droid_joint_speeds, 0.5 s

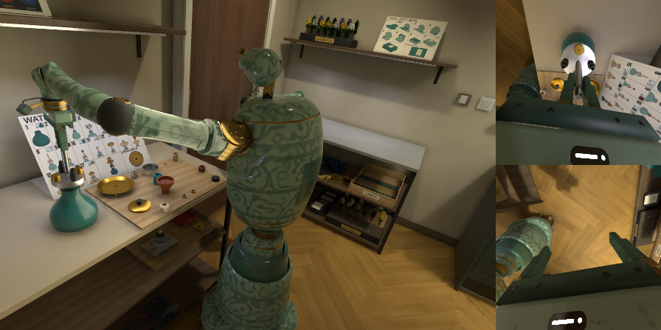R joints 91 14 87 122 53 122 2, 192 -568 175, 0 0 -100, 0 -100 0, 110. L joints 134 61 -120 69 144 -117 123, 522 512 296, 1 0 -100, 98 -17 1, 16. Torso joints 277. Base. Camera -384 918 716, 44 -78 -44, -83 -54 13

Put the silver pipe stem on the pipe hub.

[0.00, 0.00, 0.00, 0.00, 0.00, 0.00, 0.00, 0.00, -0.03, 0.00, 0.00, -0.01, -0.01, 0.02, -0.02, 1.00, 0.000, 0.000, 0.000, 0.000]
